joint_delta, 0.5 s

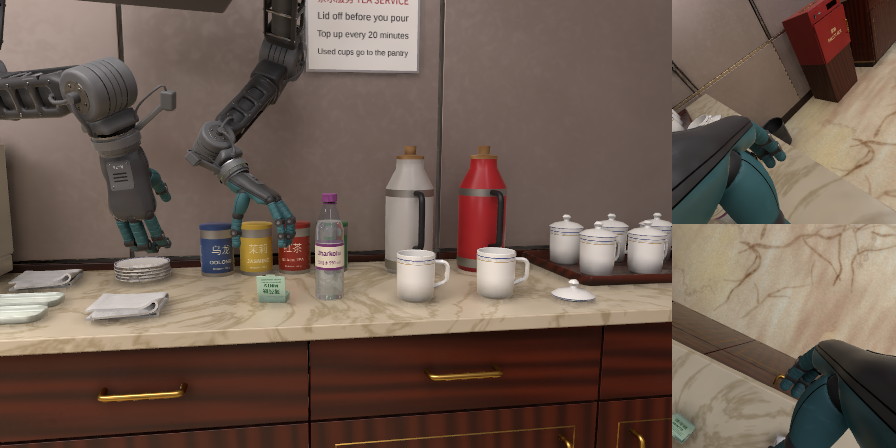R joints -6 13 -37 102 28 -94 61, 218 -10 211, -76 40 -52, 52 -13 -85, 66, tips 14 6 125, 21 87 126, 4 88 125, -12 88 122. L joints -53 13 -33 107 -69 -64 121, 94 172 144, 12 -3 -99, -61 -79 -5, 83, tips 15 2 124, 21 -96 125, 4 -96 125, -12 -96 122. Torso joints 743. Base. Camera 1098 -53 317, -93 35 -14, 36 93 0

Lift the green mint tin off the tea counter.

R511497457398621550540501t500500500i500500500m500500500r500500500 L521491429330459438750501t500500500i500500500m500500500r500500500 B500500500
